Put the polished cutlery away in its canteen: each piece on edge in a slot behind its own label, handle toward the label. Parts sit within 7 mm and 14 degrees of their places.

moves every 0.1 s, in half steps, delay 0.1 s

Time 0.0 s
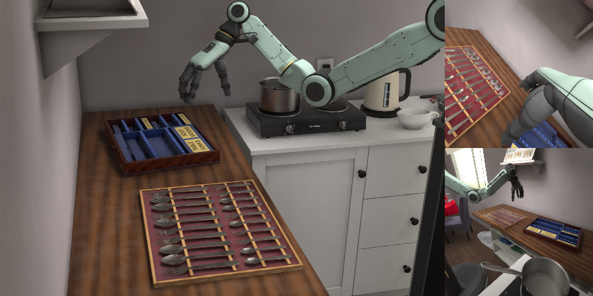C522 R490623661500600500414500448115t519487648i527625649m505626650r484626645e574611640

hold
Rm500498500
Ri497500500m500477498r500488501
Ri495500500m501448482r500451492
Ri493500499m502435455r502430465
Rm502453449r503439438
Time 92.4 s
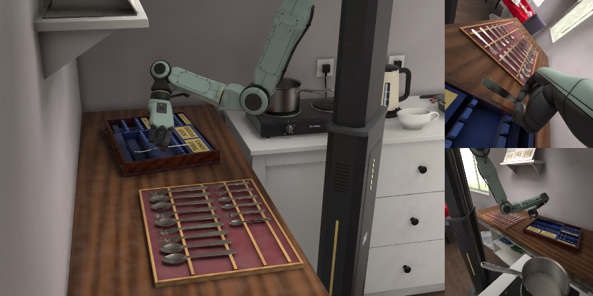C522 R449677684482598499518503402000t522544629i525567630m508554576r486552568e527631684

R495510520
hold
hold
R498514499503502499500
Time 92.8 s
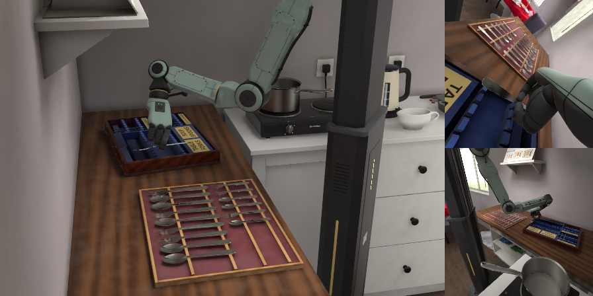C522 R447679688482598500518503402000t522544629i525567630m508554576r486552568e526631685

R498528499
R500528500502500501500
R500524500t501504498i500499500
R500518500t500501499
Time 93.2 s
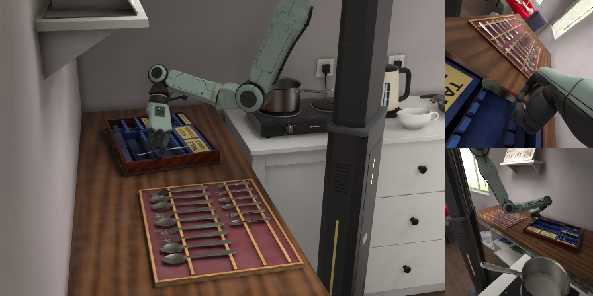C522 R447684688482598501517504402000t522544629i525567630m508554576r486552568e527631685

R500512500t500499500i500501500
hold
Rt500499500i500501500
R499500502t500499500i500502500
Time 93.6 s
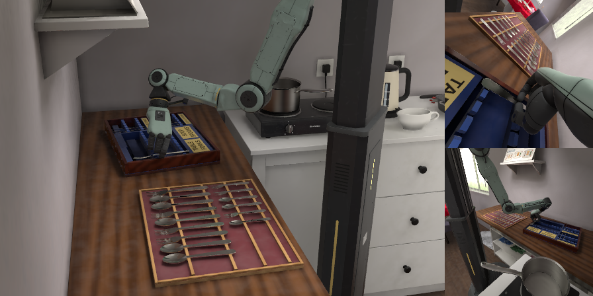C522 R447687688482598501517505402000t522543629i525568630m508554576r486552568e527631685

Rt500496500i499504500
R498500504t500497500i499504500
R498500504t500498500i499504500
R500498504
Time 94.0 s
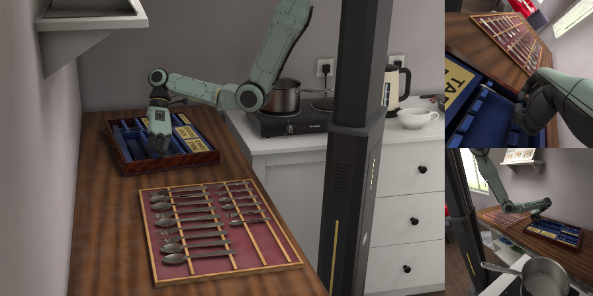C522 R447687689482598501517505402004t522540629i524571630m508554576r486552568e526631685

R499498506
R497496505m500499503r500499502
R498492504m500499507r500498506
R498488504r500499506
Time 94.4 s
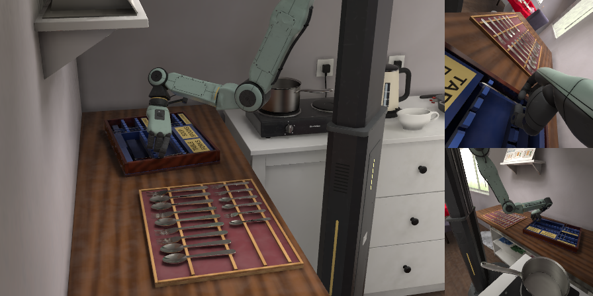C522 R447686690482598501517505402005t522540629i524573630m508554577r486552568e526630686

R498484504m500500507r500499507
R499488502m500500506r500499506
Rm500500503
Rm499500503r500499503
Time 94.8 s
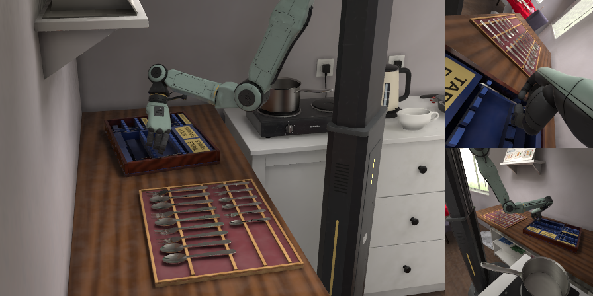C522 R446683690482598502517505402004t522540629i524573630m508553587r486549578e525630686

hold
R501498498
R502486490m500500502
R507474477
